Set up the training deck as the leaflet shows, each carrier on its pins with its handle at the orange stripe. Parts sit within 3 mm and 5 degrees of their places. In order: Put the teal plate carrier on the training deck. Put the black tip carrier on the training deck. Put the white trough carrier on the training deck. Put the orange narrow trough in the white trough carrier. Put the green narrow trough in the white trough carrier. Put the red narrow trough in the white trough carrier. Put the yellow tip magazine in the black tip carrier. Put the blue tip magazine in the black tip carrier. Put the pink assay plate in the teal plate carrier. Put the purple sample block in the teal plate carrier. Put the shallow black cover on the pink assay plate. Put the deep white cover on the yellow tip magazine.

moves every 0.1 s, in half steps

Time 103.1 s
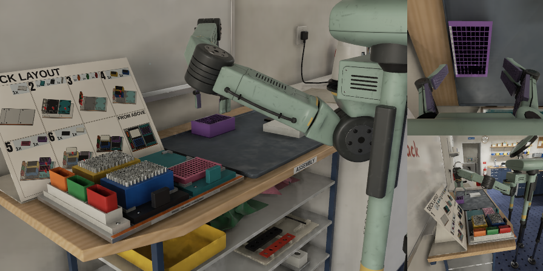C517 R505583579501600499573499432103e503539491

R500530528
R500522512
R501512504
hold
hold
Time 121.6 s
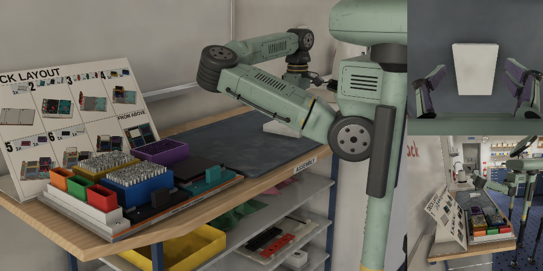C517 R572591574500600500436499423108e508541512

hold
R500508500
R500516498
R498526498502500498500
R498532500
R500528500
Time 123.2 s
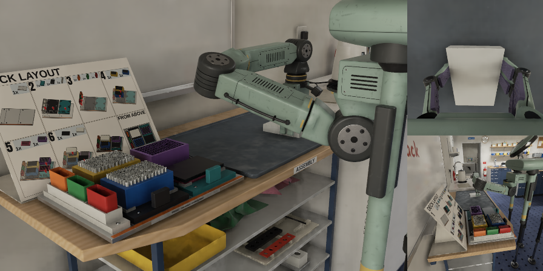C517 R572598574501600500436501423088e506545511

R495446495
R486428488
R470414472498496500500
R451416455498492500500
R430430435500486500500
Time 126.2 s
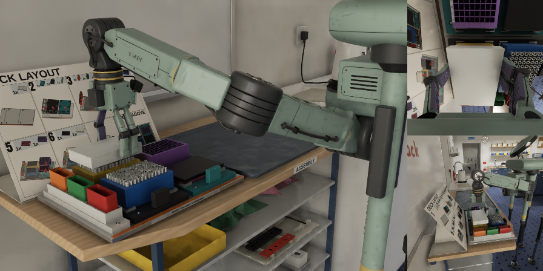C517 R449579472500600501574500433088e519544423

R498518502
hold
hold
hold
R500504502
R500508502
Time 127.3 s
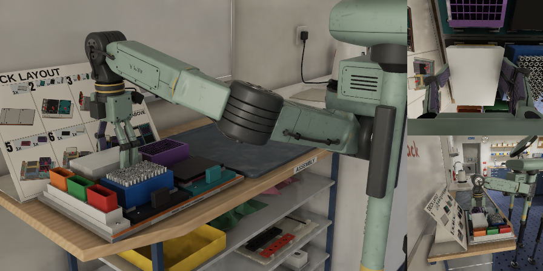C517 R449585473499600501574501433088e520548421

R500504500
hold
hold
R500502500500500500514
hold
hold
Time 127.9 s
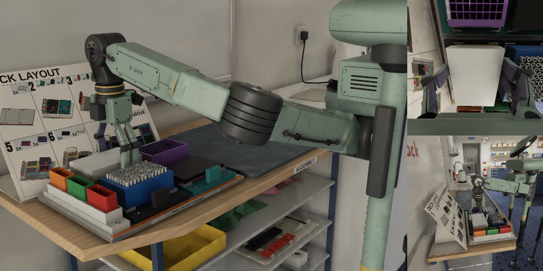C517 R449586473499600501574501433097e519548421

hold
hold
hold
R500494500
R500486500
R500468500
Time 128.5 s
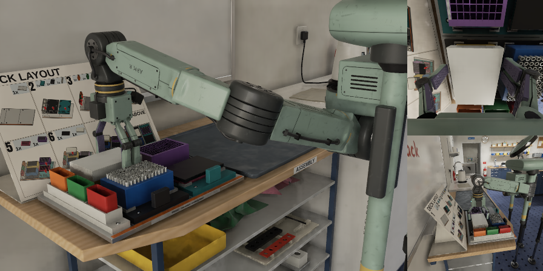C517 R449584473499600501574501433102e520547421

R500446498
R505428495
R513416490
R525422478500500500518
R543444461e531484475
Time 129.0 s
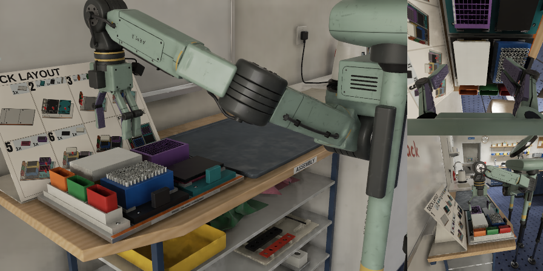C517 R451566470499600501574501433103e522539423

R552474454e540502458
R547500459
R534516471
R520522483
R507518493
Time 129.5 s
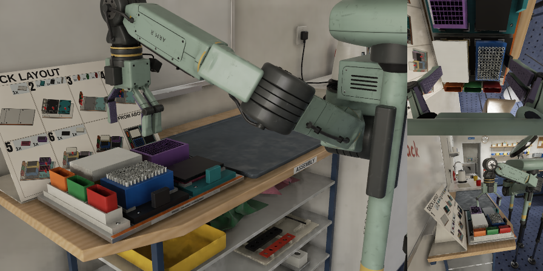C517 R461565461499600501574502433120e530541414

hold
hold
hold
hold
hold
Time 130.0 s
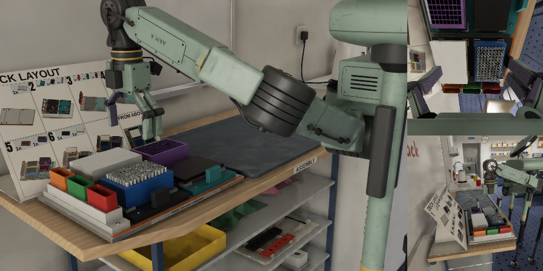C517 R461566461499600501574501433120e530541413

hold
hold
hold
hold
hold
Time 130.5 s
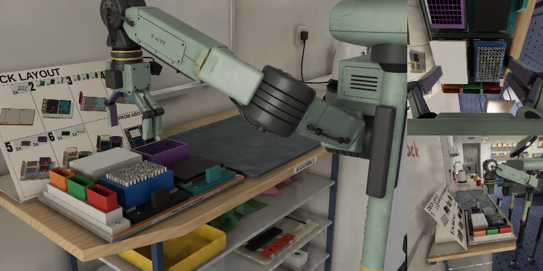C517 R461566461499600501574501433120e530541413

done
